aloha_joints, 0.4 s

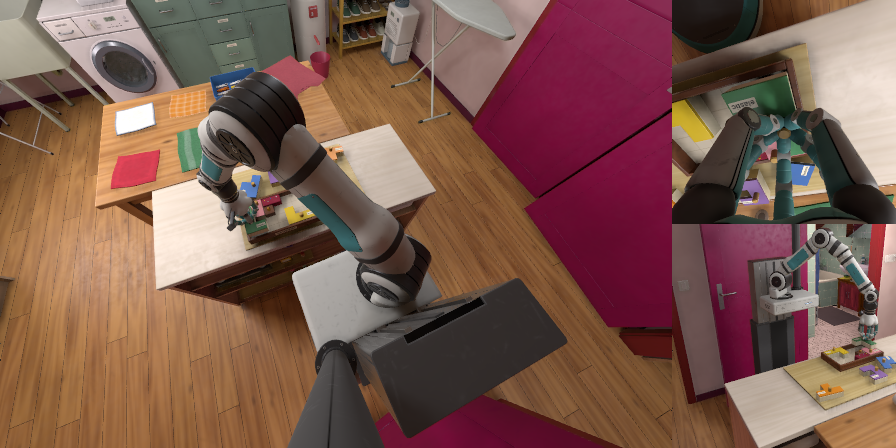R joints -36 42 101 0 39 17, 494 320 102, -2 -1 -100, 95 32 -2, 9, tips 0 -13 144, 12 -4 144, 7 10 144, -7 10 144, -12 -4 144. Torso joints 745. Base. Camera -1 165 869, 40 -17 -90, -40 -92 0
[-0.631, 0.725, 1.756, 0.008, 0.681, 0.298, 0.06, 0.000, -0.013, 0.144, 0.012, -0.004, 0.144, 0.007, 0.010, 0.144, -0.007, 0.010, 0.144, -0.012, -0.004, 0.144, 0.745, 0.000, 0.000, 0.000]

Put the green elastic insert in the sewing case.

[-0.632, 0.753, 1.750, 0.009, 0.659, 0.299, 0.11, 0.000, 0.011, 0.126, -0.019, 0.007, 0.117, -0.011, -0.016, 0.118, 0.011, -0.017, 0.117, 0.019, 0.004, 0.118, 0.745, 0.000, 0.000, 0.000]
